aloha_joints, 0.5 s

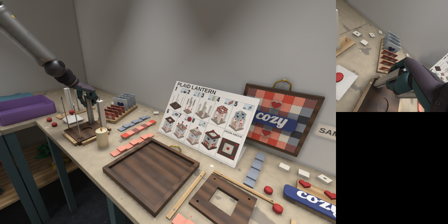R joints -54 47 -31 111 -17 -8 51, 527 210 134, 3 0 -100, 100 8 3, 18, tips 16 31 124, 24 64 126, 6 64 125, -10 43 56, -22 42 51. Torso joints 776. Base. Camera 238 -646 466, 67 62 -41, 69 -72 4
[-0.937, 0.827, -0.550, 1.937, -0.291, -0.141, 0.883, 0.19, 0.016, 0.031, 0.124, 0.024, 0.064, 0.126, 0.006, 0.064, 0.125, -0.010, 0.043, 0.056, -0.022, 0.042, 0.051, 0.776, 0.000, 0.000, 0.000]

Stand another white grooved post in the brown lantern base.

[-0.937, 0.842, -0.547, 1.927, -0.286, -0.141, 0.885, 0.04, 0.018, 0.048, 0.119, 0.023, 0.052, 0.122, 0.006, 0.055, 0.122, -0.010, 0.043, 0.055, -0.021, 0.041, 0.052, 0.776, 0.000, 0.000, 0.000]
